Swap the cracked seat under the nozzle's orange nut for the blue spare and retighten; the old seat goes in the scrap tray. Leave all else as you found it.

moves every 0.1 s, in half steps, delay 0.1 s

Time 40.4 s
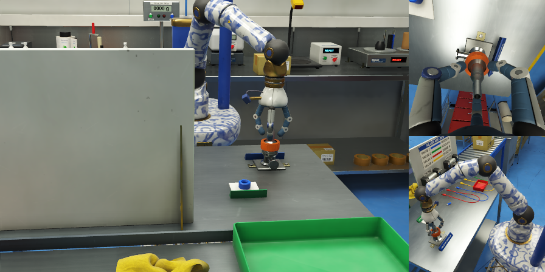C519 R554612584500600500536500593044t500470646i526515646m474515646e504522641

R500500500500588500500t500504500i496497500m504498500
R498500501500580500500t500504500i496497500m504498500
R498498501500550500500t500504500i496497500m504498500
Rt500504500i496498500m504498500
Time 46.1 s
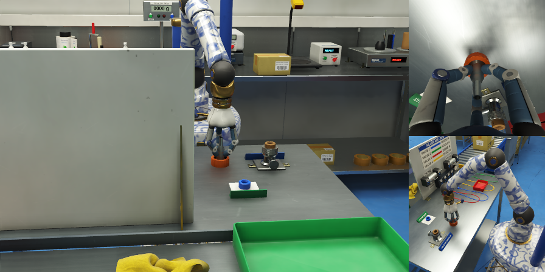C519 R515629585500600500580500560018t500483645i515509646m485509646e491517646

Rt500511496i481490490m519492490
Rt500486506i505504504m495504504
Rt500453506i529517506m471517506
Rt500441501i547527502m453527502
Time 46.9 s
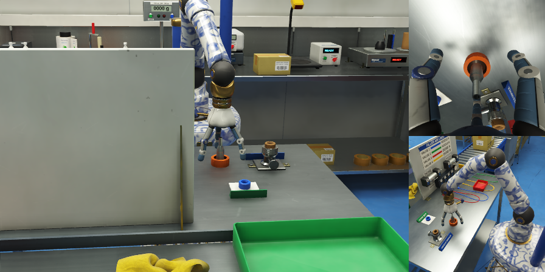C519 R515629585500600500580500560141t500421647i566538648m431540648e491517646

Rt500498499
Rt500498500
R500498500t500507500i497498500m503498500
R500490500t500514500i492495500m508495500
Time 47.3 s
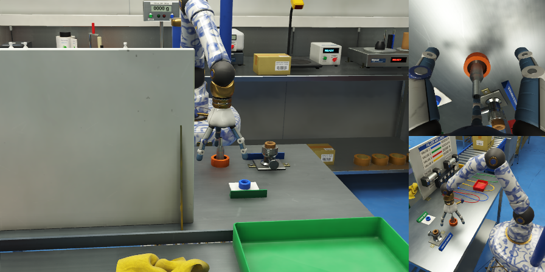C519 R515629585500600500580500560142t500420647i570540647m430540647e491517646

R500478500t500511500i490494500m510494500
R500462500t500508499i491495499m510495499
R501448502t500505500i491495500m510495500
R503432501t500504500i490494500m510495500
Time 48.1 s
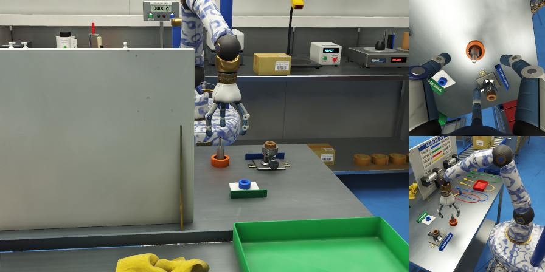C519 R523608585500600500580500560093t500441647i545526647m455526647e492512654

R584500495t500508499i490494496m510494495
R587506497t500508499i490494491m510494491
R585506497t500508500i489494488m511494488
R582508496t500510497i490494490m511494491
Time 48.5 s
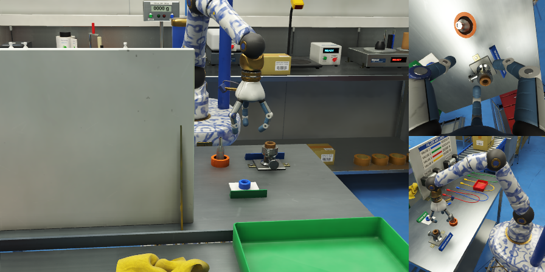C519 R541608584499600500580500560065t500451646i532518639m469518638e500516648

R576514496t500512493i491495494m509495495
R557530497t500512489i497498497m503498498
R534542500t500512489i497498499m503498499
R515538501t500510493i498499500
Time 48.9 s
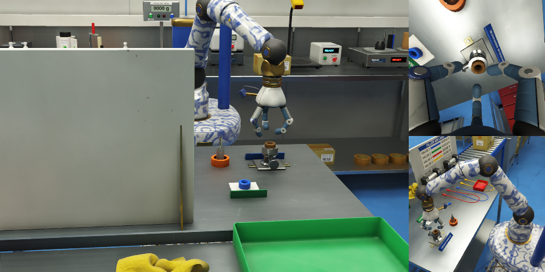C519 R554614584499600500580500560043t500467636i525514632m476514633e506522642

R504530500t500506498
R500522500t500500503i492496496m508495496
R497516499t500494502i499500500m500499500
R497512499t500500499m499501501
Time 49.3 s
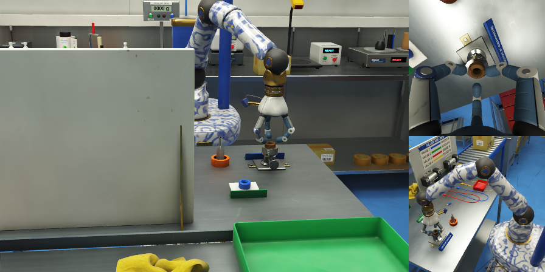C519 R554620584500600500580500560034t500470635i519511631m481511631e507523640

R500512500t500505497m497502502
R500510500t500505498
R500510500t500503499m499501500
R500510500
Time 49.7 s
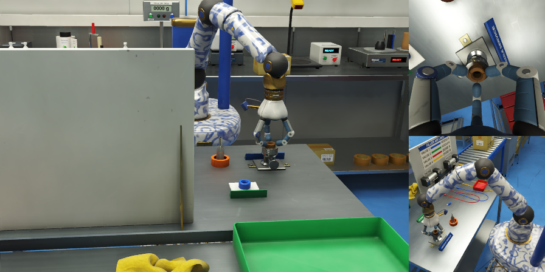C519 R554622584500600500580500560035t500474633i522513633m478513633e507524640

R500508500
hold
hold
R500504500t500501500i499499500m501499500
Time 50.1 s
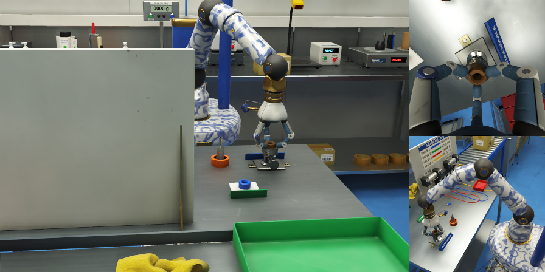C519 R554623584500600500580500560036t500474633i522513633m478513633e507524639

R500506500t500505500i496497500m504497500
hold
R500504500t500501500i501500500m504498500
Rt500502498i495497497m504498497
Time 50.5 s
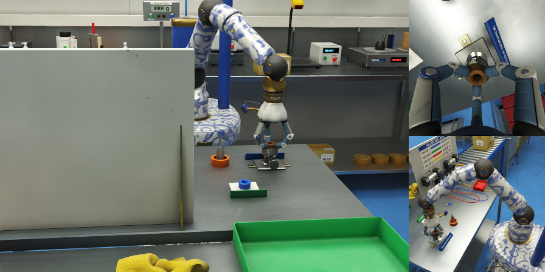C519 R554624584500600500580500560031t500477633i521512633m480511633e507524639

Rt500510493i485491490m515492490
Rt500518489i476486482m522487482
Rt500519488i474485479m524486480
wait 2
R498494501
R498486501
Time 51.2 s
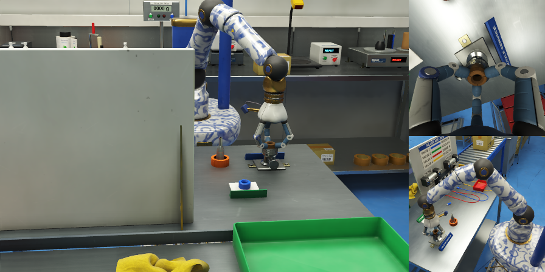C519 R555624584500600500580500560028t500478632i520512631m482511631e507524639

R500472500
R497458499
R486442497
R472438494497500499500t500516489i479487483m521489484
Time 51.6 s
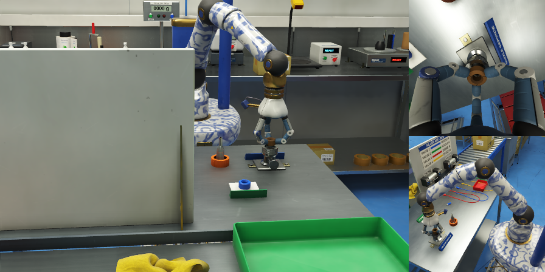C519 R554617583500600500580500560028t500478632i519512632m481510631e506522642

R453452488485500499500t500513492i482488487m518491488
R434472485471500498500
R417484481467500498500
R405486477466500496500
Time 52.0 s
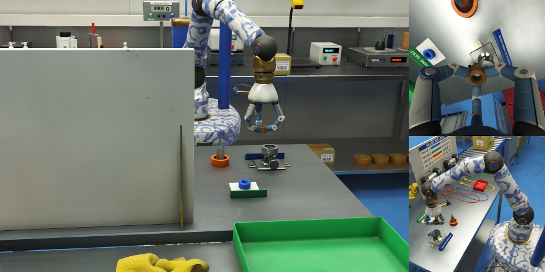C519 R542608580501599485580508560028t500478632i520512632m481510632e498513653

R400486474464500497500i482488486
R398486475464500497500
R399488477464500497500t500515490i479487484m520490485
R399490477465500498500t500514491i481487485m519490486
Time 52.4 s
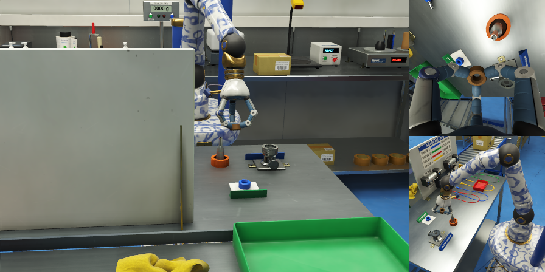C519 R521605574505591460580521556028t500478632i520511632m482510632e491507666

R400490481465502498500t500516489i478486482m521489484
R400492485470502501500t500518488i476485480m523488482
R398492492483502506500i477485480
R398494497494504513500t500514491i481487485m518490487
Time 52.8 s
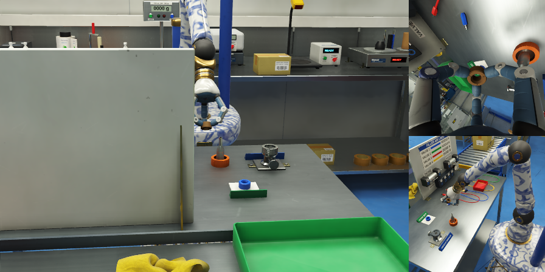C519 R498604570504580440581533549028t500478632i520511632m482510631e487505673

R396496502499506515500t500513492i482488486m517491488
R395498506499506515500
R396500508499506515500
R396500508501506514500
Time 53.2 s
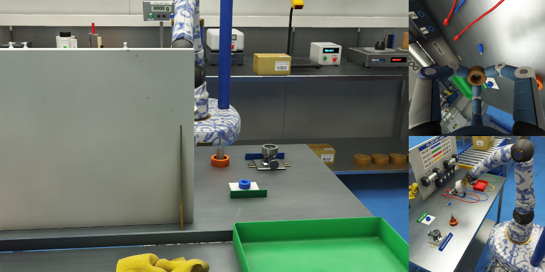C519 R475603570494579439578542546028t500478632i520511632m482510632e484505674

R397502506502506516500t500515490i479487483m520490485
R394504504502506516500t500514491i481487485m519490487
R395506500512504508500t500516489i478486482m521489484
R399510498521502498500t500518488i476485480m523488482
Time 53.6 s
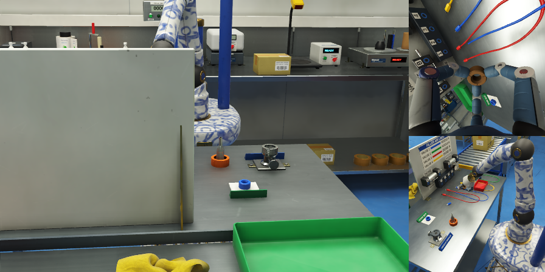C519 R453604571483579441575549544028t500478632i520511632m482510632e478507671

R399514494528502494500i477485480m522488482
R402516491533500491500t500514491i481487485m518490487
R399518490535500491500t500516489i478486482m521489484
R397520488534500489500t500518488i476485480m523488482
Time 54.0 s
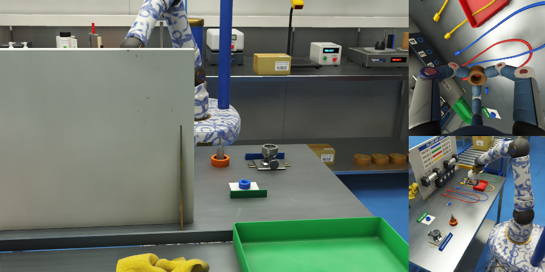C519 R431607570488591461578534553028t500478632i520511632m482510632e462514661

R401522487532500490500t500519487i475484478m524487480
R401522487533502491500
R403520488535502491500
R412522489533500491500
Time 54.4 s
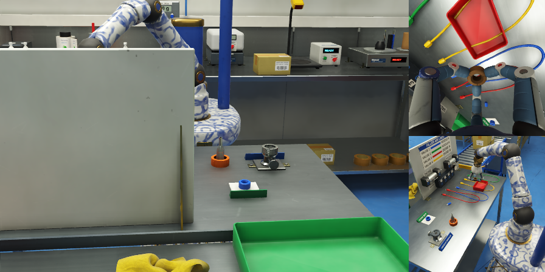C519 R409613569496599485580512559028t500478632i520511632m482510631e446531645

R435534493522500496500
R462544495510500498500
R482538498t500518488i477485480m522488483
R493530498t500516490i479486483m520489486
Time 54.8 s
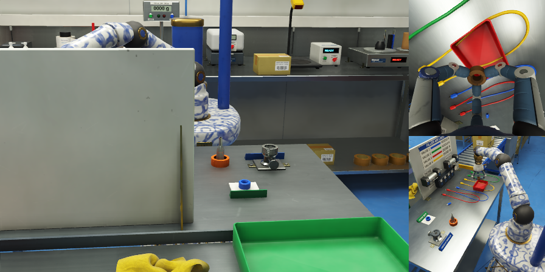C519 R397621568500600500580500560028t500478632i520511632m482510631e439547636

R499516498t500513492i482487486m517491489
hold
Rm517491488
hold
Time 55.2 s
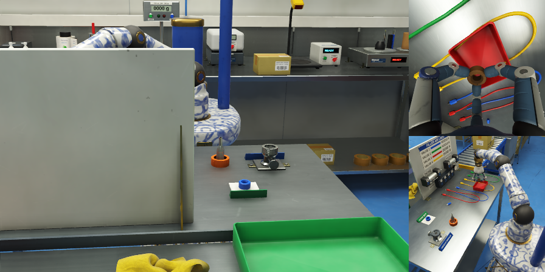C519 R396624568500600500580500560028t500477632i520511632m482510632e439547636

hold
R503510503500498500500
R504522505
R505534507500496500500
R505544507
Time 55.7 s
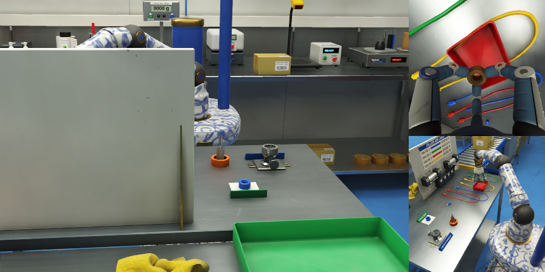C519 R397627568500600500579500561028t500477632i520511632m482510632e439547636

R504540505500498500500
R501528502
R500514500
R500504500
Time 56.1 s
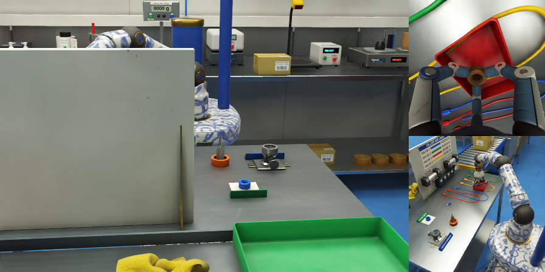C519 R397635569500600500578500562028t500477632i520511632m482510632e438549636

hold
hold
R500502500
R500506500
R500508500
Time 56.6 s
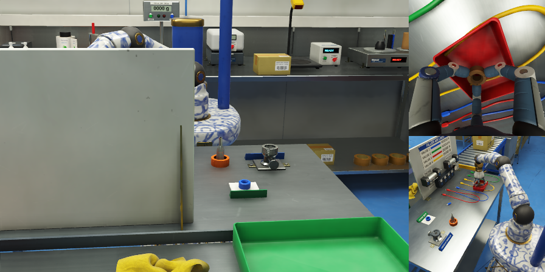C519 R397635569500600500578500562028t500477632i520511632m482510632e438549636

R500508500
R500508500
R500510500
hold
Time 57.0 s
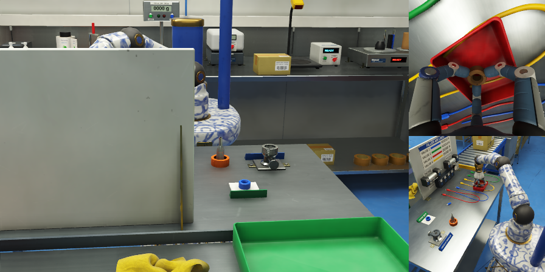C519 R397637569500600500578500562028t500477632i520511632m482510632e438550636

R500502500
R500500500t500516490i480486483m519490486
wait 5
Rt500510495i487491491m512493493
Rt500502499i497498499m502499499
R500498500t500499500i501500500m499500500
Rt500498500i501501500m499501500
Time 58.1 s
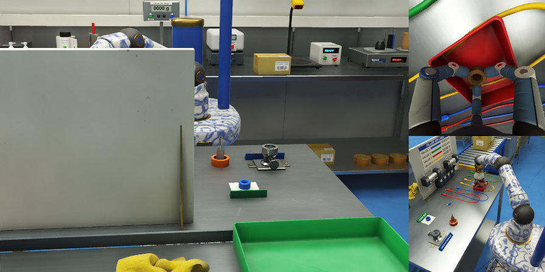C519 R397638569500600500578500562029t500477633i520511632m481511632e438550636

Rt500498500i502501500m499501500
Rt500498500i502501500m498501500
Rt500497500i503502500m497501500
Rt500497499i504502500m497501499
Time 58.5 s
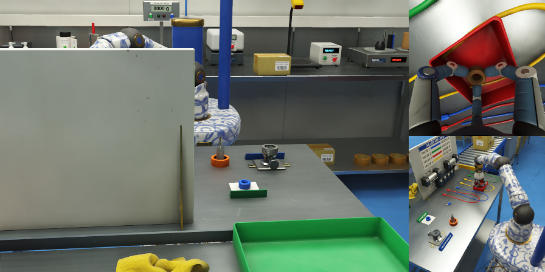C519 R397637569500600500578500562032t500475633i521512632m480512632e438550636

Rt500497499
Ri505503501m497500500
Ri506503501
Ri506504502m497500501
R500496500t500498501i507504502
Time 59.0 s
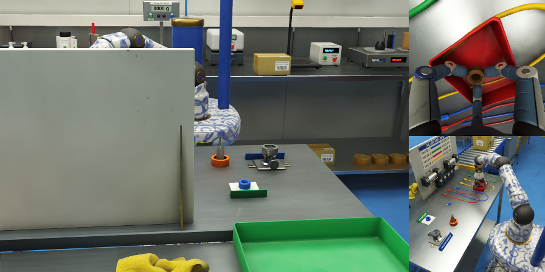C519 R397637569500600500578500562034t500473631i521511631m479513631e438550636

R500488500i507505502m496500501
R500474500i507504502
R501454502m498499501
R506436500t500501500i499499500m500500501
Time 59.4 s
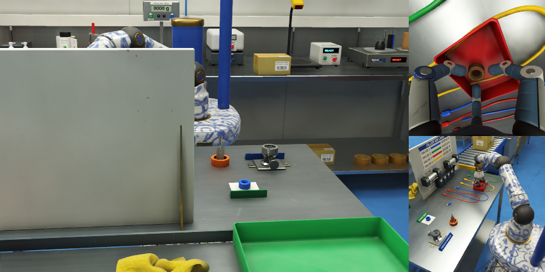C519 R397632569500600500578500562043t500471632i528516633m476513632e439547637

R518420497t500502500i496498499
R536422493494500500500m501501500
R554444490481500505500i497499500
R571464490469500508500
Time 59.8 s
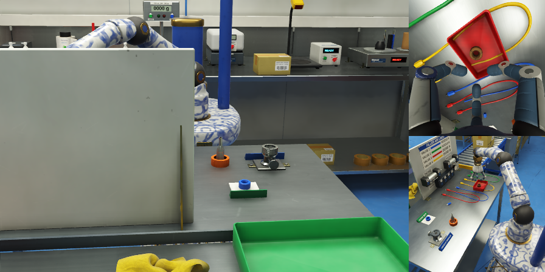C519 R405617567498600493578506562039t500473632i524514632m477513633e444536642

R587472488465500509500
R595472485465500509500
R600474483464500507500
R597476484464500507500
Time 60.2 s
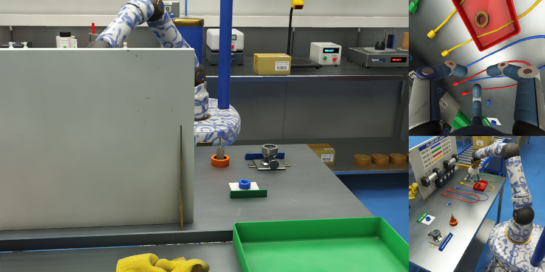C519 R425610563490594466577528557038t500473632i523514633m477514633e457519654

R594476483465502509500
R592478484465502509500
R586482484465500509500
R584484485470498505500
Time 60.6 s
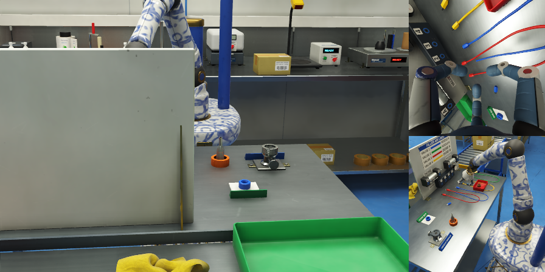C519 R444605559483580443575548546038t500473632i523514633m477514633e472511661

R593486481483498496500
R599490479494496490500
R602496476498496488500
R603502477499496487500
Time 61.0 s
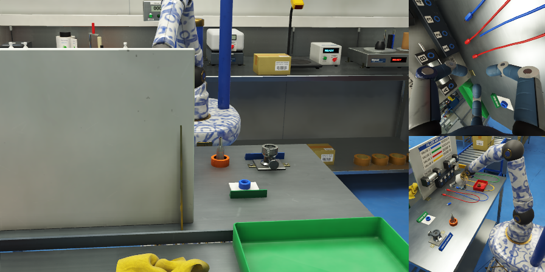C519 R466603554489576436576548544038t500473632i523514633m477514633e481509661

R601506478504496488500
R594508477512498491500
R586510478524498495500
R586512479533500496500e523524448
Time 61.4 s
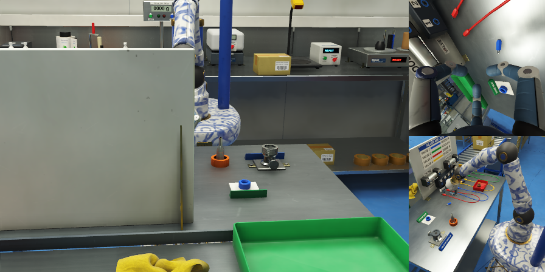C519 R487605549495582443578539549038t500473632i523514633m477514633e486512655

R588512479537500496500e527534438
R596514476537500496500e530544428
R598516475537500496500e532556423
R598518475537500496500
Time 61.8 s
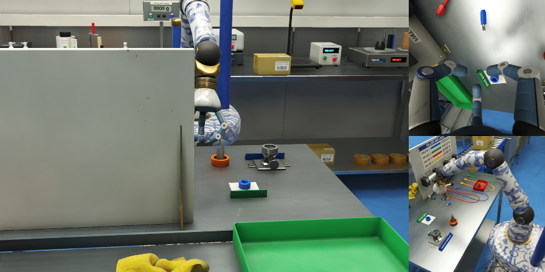C519 R507608545497595469579521557038t500473632i523514633m477514633e493521640

R596518476537500496500
R589518476535500495500
R576522479531500497500
R557534487523500498500
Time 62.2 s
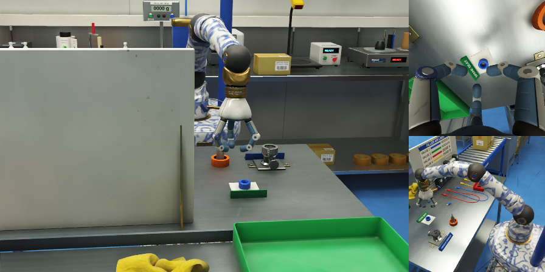C519 R526613541499600495580504560038t500473632i523514633m477514633e502543621

R533554491510500498500
R516562496502500499500
R506548498
R501528497
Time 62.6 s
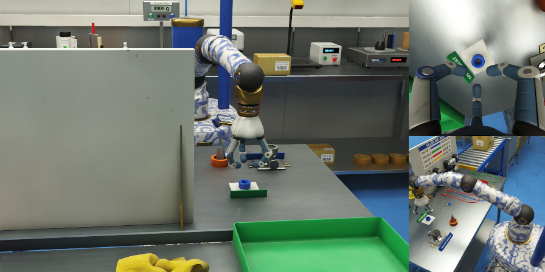C519 R531625540500600500580500560038t500473632i523514633m477514633e506553617

R497512499
R498504501
hold
hold
R501508502t500498500i502501500m498501500
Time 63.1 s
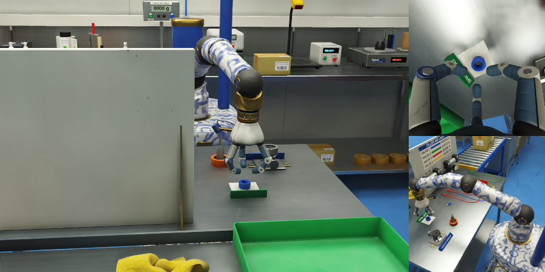C519 R531626540500600500580500560038t500473632i523514633m477514633e506553617

R500520504t500494502i505503501m495503501
R500530506
R500536504
R499532503
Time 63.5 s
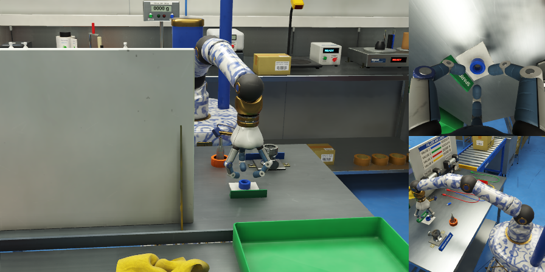C519 R531631541500600500580500560048t500468634i527516634m473516633e505553616

R501524502
R501518502
R500514500
R500508500
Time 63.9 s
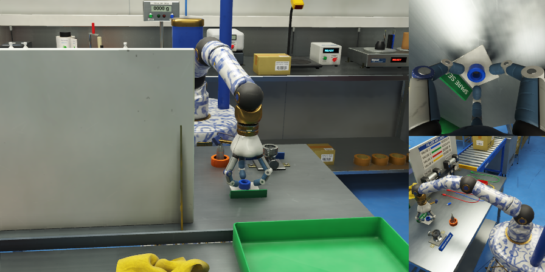C519 R532637541500600500580500560049t500467634i528516634m472516633e505554616

R500504500
hold
hold
Rt500503498i498499499m502499499
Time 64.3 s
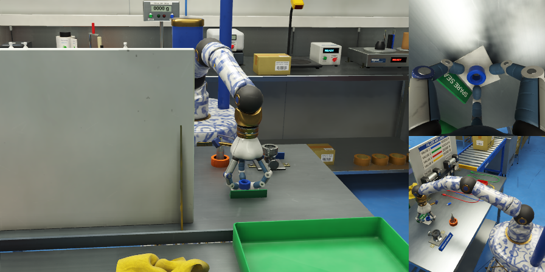C519 R532638541500600500580500560049t500467634i528516634m472516633e505555616

Rt500505498i496497499m504498499
hold
Ri496497500m504497500
Rt500501500i495497500m504497500
Ri495498500m504497500
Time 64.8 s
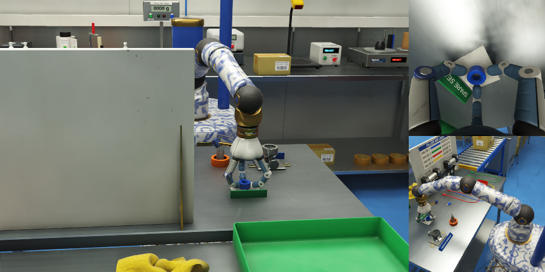C519 R532638541500600500580500560039t500472632i524513633m476514633e505555616

Rt500506501i495498500m505498500
Rt500505500i495497500m505498500
Rt500504500i495497500m504498500
Rt500501498i496497497m504497497
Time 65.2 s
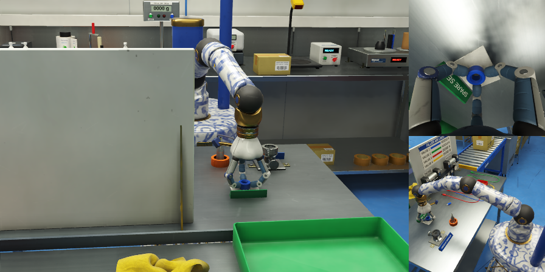C519 R532638541500600500580500560031t500475633i519511634m480512633e505555616

Rt500506496i489494492m510493493
Rt500512493i484490487m516490488
Rt500513493i484490488m517491488
hold
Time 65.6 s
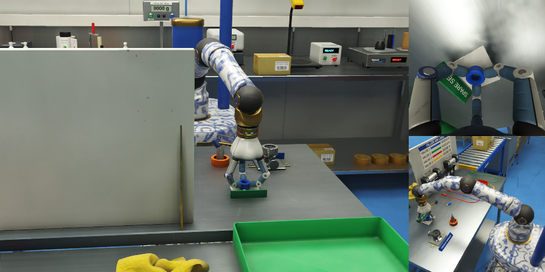C519 R532638541500600500580500560028t500475632i518510632m481510632e505555616

hold
R500490500
R500478500
R500462500
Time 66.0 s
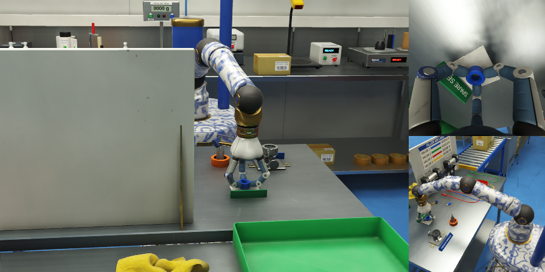C519 R532636541500600500580500560028t500476632i518510632m482511632e505554616

R500444500
R501422502
R503408507
R516418530
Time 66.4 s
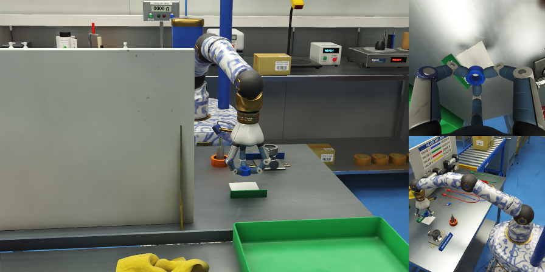C519 R532622541500600499580500560028t500476632i518510632m482511632e505549619

R531438557
R541466578
R545488588
R548498591
